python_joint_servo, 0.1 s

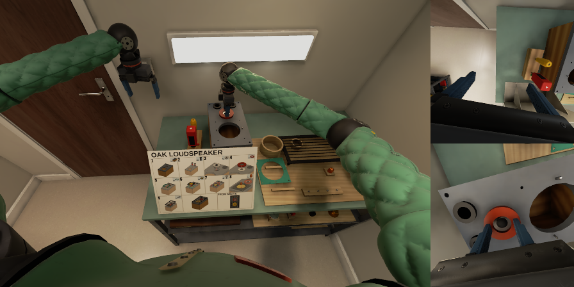R joints 65 18 -72 83 65 -96 -43, 836 46 194, 0 0 -100, -98 -22 0, 47. L joints 72 65 -68 112 84 -97 46, 704 392 356, 0 0 -100, 0 -100 0, 110. Torso joints 827. Base. Camera 136 15 781, 63 8 -78, 13 -99 0
right.servo_j([1.138, 0.310, -1.254, 1.452, 1.138, -1.675, -0.743])
right.gripper.move(0.047)
left.servo_j([1.249, 1.129, -1.190, 1.959, 1.474, -1.701, 0.798])
left.gripper.move(0.110)
torso.move(0.827)
base.move(0.000, 0.000, 0.000)

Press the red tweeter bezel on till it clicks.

right.servo_j([1.124, 0.307, -1.260, 1.436, 1.136, -1.660, -0.752])
left.servo_j([1.251, 1.126, -1.190, 1.954, 1.475, -1.703, 0.795])
torso.move(0.826)
